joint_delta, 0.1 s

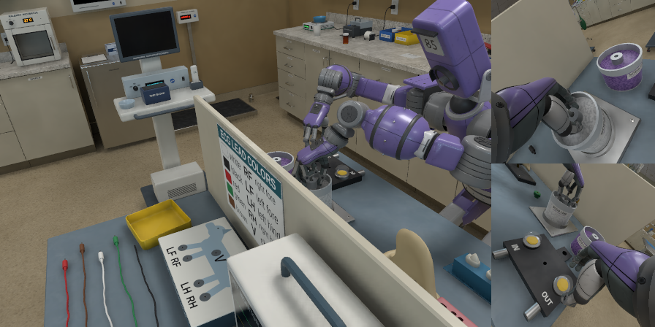R joints 123 81 -66 125 -89 74 -161, 458 -260 82, 0 0 -100, 89 45 0, 57, tips 15 10 125, 24 83 126, 7 83 125, -10 40 66. L joints 137 22 -84 83 77 -73 41, 625 -8 111, 1 -1 -100, -92 39 -1, 26, tips 15 -26 124, 24 -66 126, 6 -67 125, -10 -43 55. Torso joints 301. Base. Camera 1083 816 679, -28 -84 -47, -93 36 -10

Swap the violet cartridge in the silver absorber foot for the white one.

R500500500500500500500501t500500500i500500500m500500500r500500500 L508496507491507491493519t500512500i500488500m500489500r500501505 B500500500
